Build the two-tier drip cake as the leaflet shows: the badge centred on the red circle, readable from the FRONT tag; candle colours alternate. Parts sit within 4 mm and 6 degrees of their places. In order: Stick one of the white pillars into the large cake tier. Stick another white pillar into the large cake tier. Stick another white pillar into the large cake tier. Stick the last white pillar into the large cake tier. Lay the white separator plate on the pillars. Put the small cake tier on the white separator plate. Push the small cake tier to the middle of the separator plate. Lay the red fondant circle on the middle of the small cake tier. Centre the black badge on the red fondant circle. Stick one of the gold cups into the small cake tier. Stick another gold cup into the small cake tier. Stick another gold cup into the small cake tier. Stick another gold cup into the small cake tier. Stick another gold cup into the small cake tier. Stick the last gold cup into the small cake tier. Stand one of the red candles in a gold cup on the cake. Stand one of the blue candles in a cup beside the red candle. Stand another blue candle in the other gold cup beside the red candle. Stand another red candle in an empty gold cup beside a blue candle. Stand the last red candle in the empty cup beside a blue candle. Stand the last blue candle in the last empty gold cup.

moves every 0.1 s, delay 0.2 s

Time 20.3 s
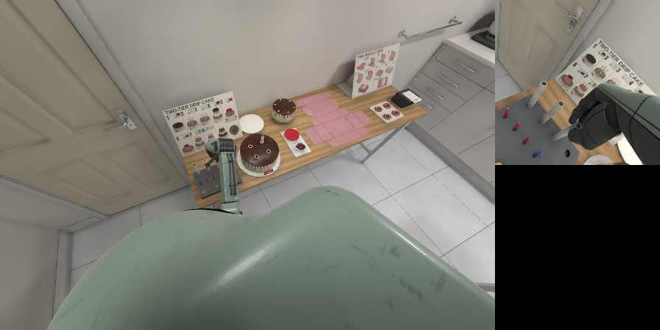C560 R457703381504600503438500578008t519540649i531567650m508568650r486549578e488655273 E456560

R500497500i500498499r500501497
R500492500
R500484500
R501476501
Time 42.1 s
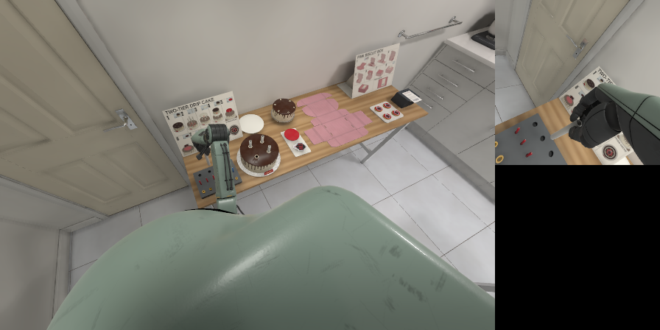C560 R454678376502600504429499570007t520544649i531572649m508569649r486550573e487653278 E456560

R554494517500510499500
R555495516500510499500
R555496515500510499500
R555497515500510498500
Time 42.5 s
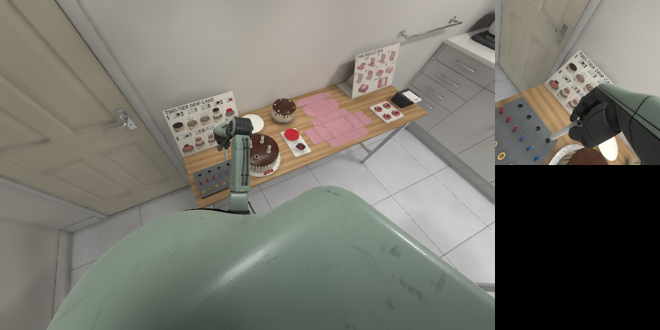C560 R478675384502600503440499580007t520544649i531572649m508569649r486550573e494651282 E456560

R554498515500510498500
R553498514500510499500
R546499511500509499500
R537500509501507498500
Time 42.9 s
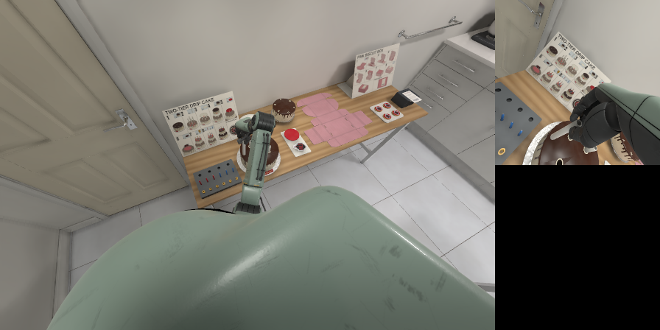C560 R502674390503600502452500588007t520544649i531572649m508569649r486550573e502649287 E456560

R525500506501505498500
R515500503
R506500501500501499500
hold
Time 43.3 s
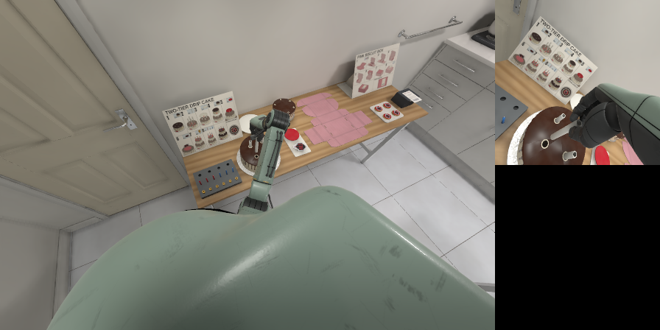C560 R515674393505600502459500591007t520544649i531572649m508569649r486550573e506647289 E456560

hold
hold
R498504495
R497507490
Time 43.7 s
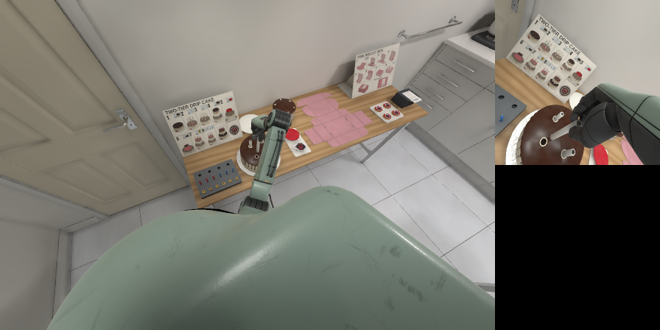C560 R515674393505600502460500592007t520544649i531572649m508569649r486550573e506647290 E456560

R497508488
R498508489
R498508493
R499506498
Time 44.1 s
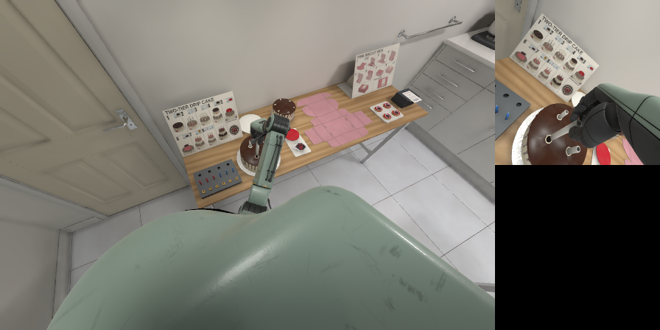C560 R514677389505600502460500592007t520544649i531572649m508569649r486550573e504650285 E456560

R500506500
R500506500
R500507500
R500508500t499504499m500499500
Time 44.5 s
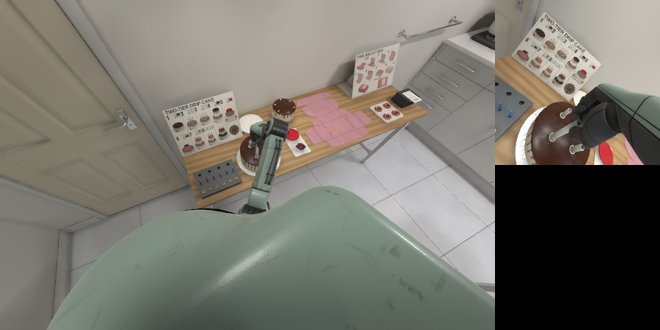C560 R514680388505600502460500592007t520544649i531572649m508569649r486550573e504650283 E456560

R500506499
hold
hold
hold
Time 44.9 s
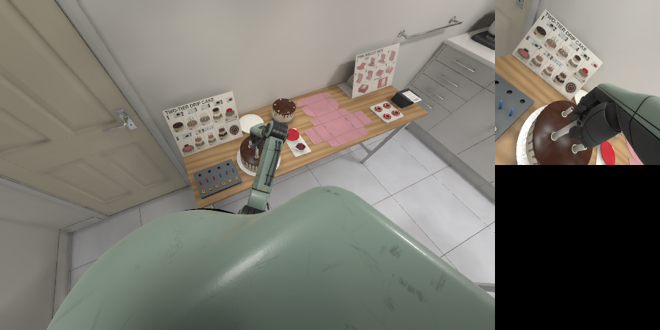C560 R514683388505600502460500592007t519544649i531572649m508569650r486550573e504650283 E456560

R500504500
R500510500
R499520500
R499527500
R500531500
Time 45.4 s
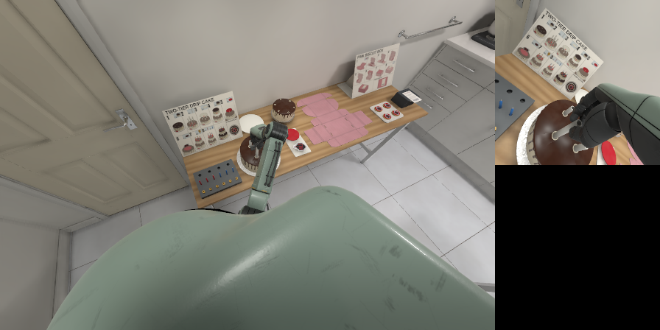C560 R514686388505600502460500592007t519544649i531572649m508569650r486550573e503651282 E456560

R500530499
R500522499
R500513500
R499506500
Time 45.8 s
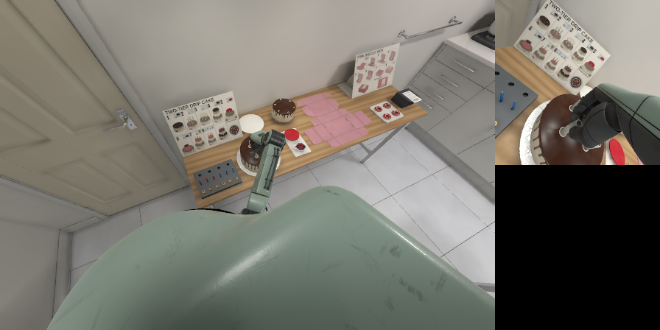C560 R514699388505600501460501592007t519544649i531572649m508569650r486550573e503652280 E456560

hold
hold
Rt500502500
Rt500501500i500499500m500499500
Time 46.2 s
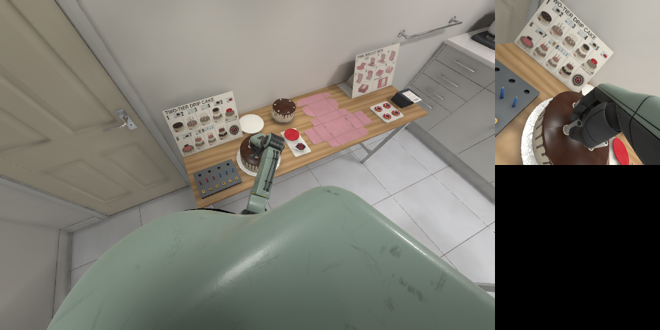C560 R514701388505600502460500592007t519544649i531572649m508569650r486550573e503652279 E456560

Rt500499500i500501500m500501500
hold
Ri500502500m500502500
Rt500499500
Rt500497500i500503500m500504500
Rt500492500i500507500m500508500r500500502
Rt500490500i500509501m500510500r500499504
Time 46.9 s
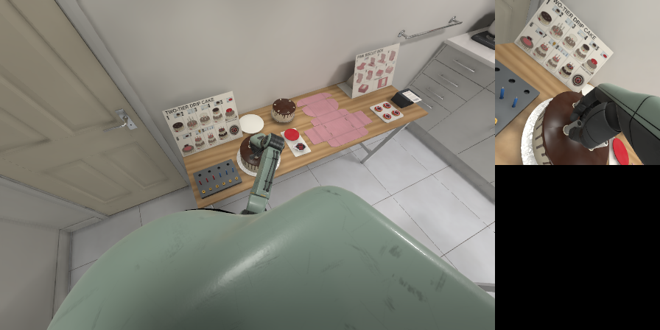C560 R514701388505600502460500592011t519542649i531574650m508571650r486550573e503652279 E456560

Rm500507500r500499505
Ri500503500r500499504
Ri500499500
R501499500
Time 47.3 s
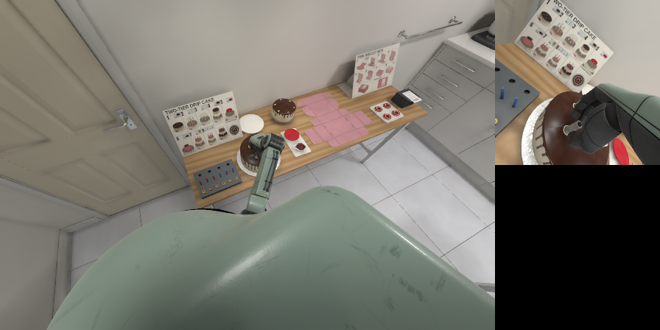C560 R514701388505600502460500592030t519533649i531582650m508581650r486549578e503652279 E456560

R500494500r500500501
R500487500
R500477500
R500471500
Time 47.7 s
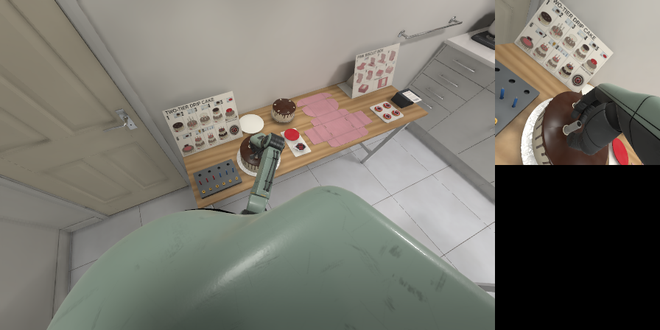C560 R514699388505600502460500592030t519532649i531581650m508581650r486548579e503652280 E456560

R500475500
R500484500
R500492499
hold
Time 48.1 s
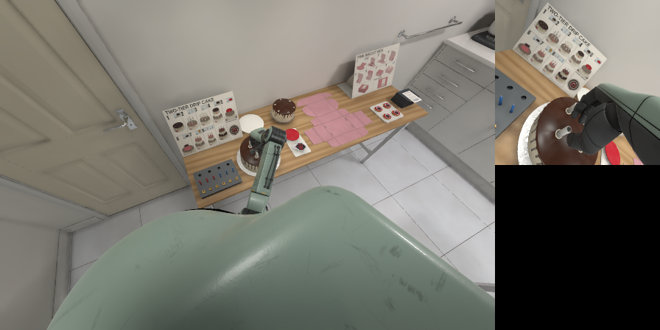C560 R514689388505600502460500592030t519532649i531581650m508581650r486548580e503651281 E456560

hold
hold
R494499499499501501500
R486498497498503503500
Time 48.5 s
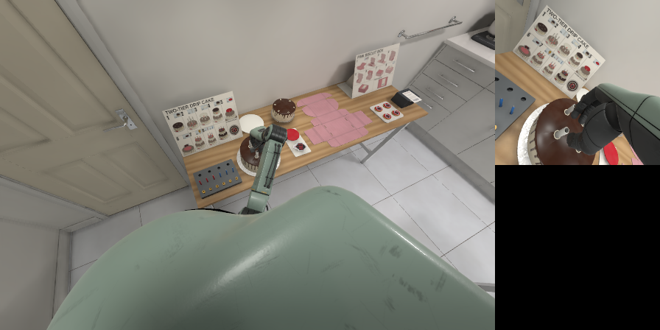C560 R514687388505600502460500592030t519532649i531581650m508581650r486548580e503651281 E456560

R474497494496505505500
R462495491495507506500
R452493488493508508500
R446492486492510510500
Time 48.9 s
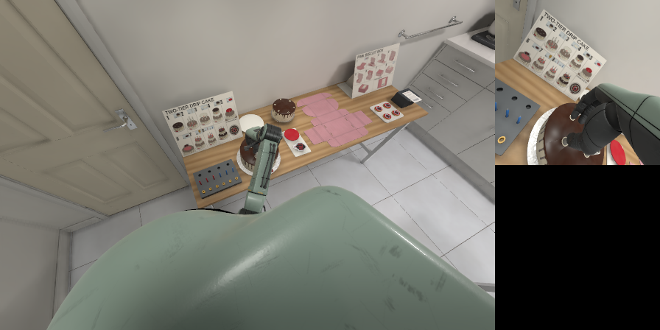C560 R502686385498600496467503594030t519532649i531581650m508581650r486548580e500652280 E456560

R443493486491511510500
R443493485491511510500
R443492485492511510500
R443492485492510510500
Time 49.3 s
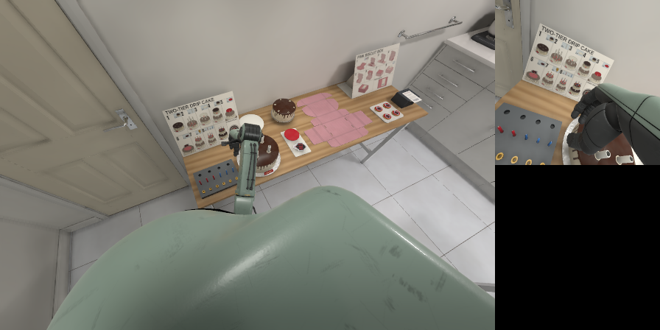C560 R477683378483597485481511598030t519532649i531581650m508581650r486548580e493653277 E456560

R443492485491510510500
R443493485491511510500
R443493485491512510500
R444492484491511509500
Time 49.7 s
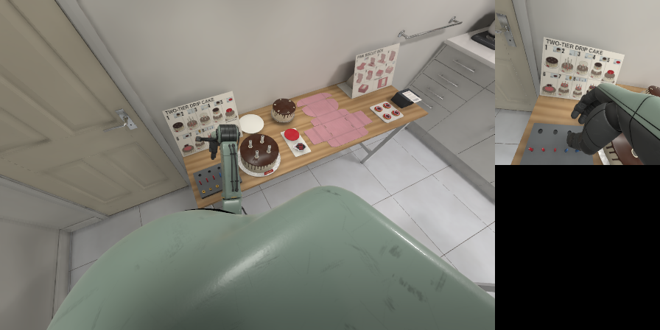C560 R451679371466591478495522597030t519532649i531581650m508581650r486548580e487654276 E456560

R443492484492511509500
R444493484492512509500
R444493484491512510500
R443492484491512510500
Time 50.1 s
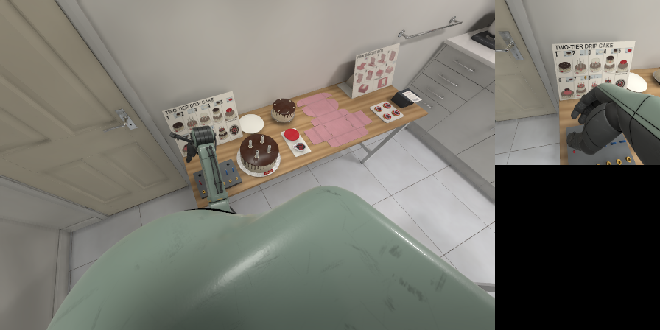C560 R425675364450583474509535593030t519532649i531581650m508581650r486548580e480654275 E456560

R443492483492512509500
R443492483492512509500
R443493483491512509500
R445493483491512509500
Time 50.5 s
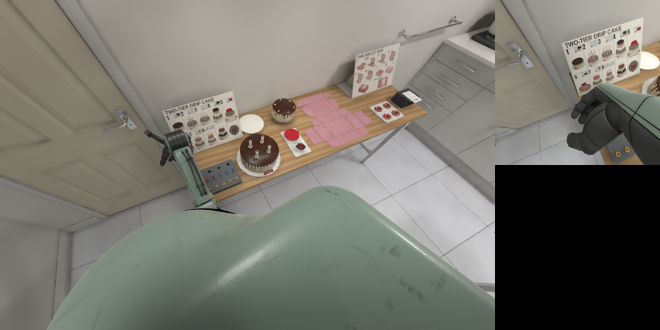C560 R399671357434571475520548585030t519532649i531581650m508581650r486548580e473653275 E456560

R451493485492511508500
R459494487494509507500
R472496491496506505500
R484497495497504503500
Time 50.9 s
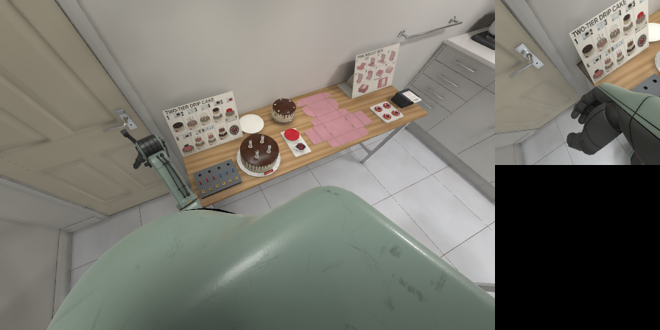C560 R376668350423560479527561575030t519532649i531581650m508581650r486548580e465651275 E456560

R493499498
hold
hold
hold
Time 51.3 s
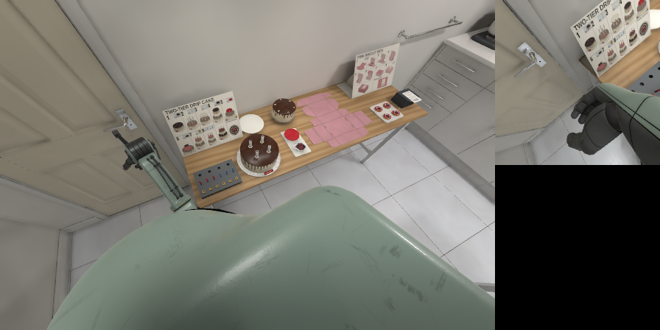C560 R371668349421557480528563572030t519532649i531581650m508581650r486548580e463650275 E456560

hold
B500500497
B500500493
B500500487
B500500481
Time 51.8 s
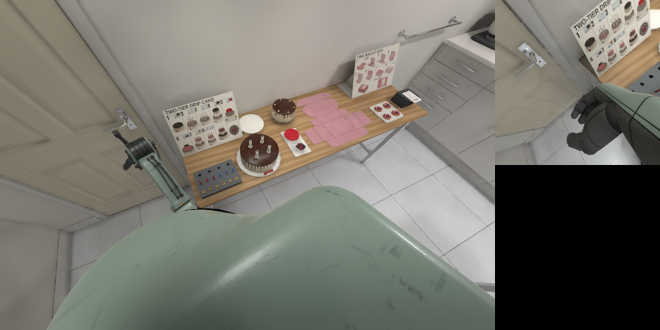C560 R371668349421557480528563572030t519532649i531581650m508581650r486548580e463650275 E456560

B500500476
R501499501 B500500472
B500500467
B500500462
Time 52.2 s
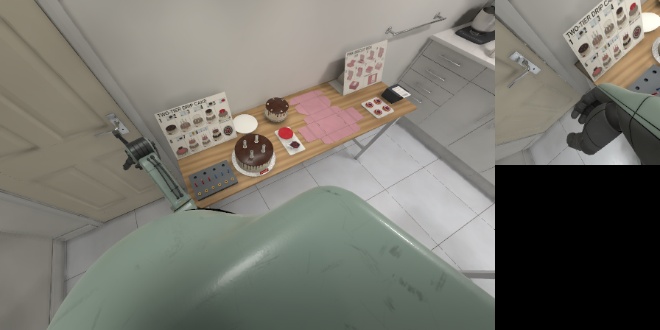C560 R371668349421557480528563572030t519532649i531581650m508581650r486548580e464650276 E456560

B500500458
B500500454
B500500450
R501500500 B500500446
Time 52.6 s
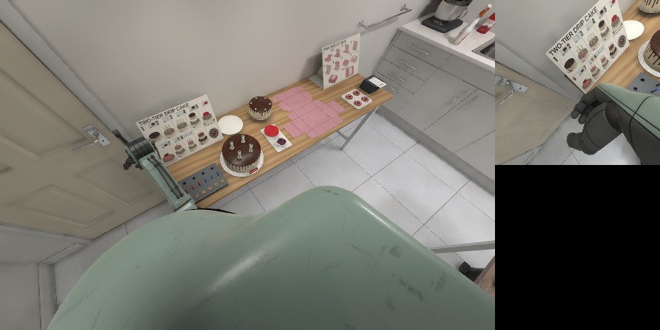C560 R372667349421557480528563572030t519532649i531581650m508581650r486548580e464650276 E456560

B500500443
B500500441
B500500438
R500500500 B500500436
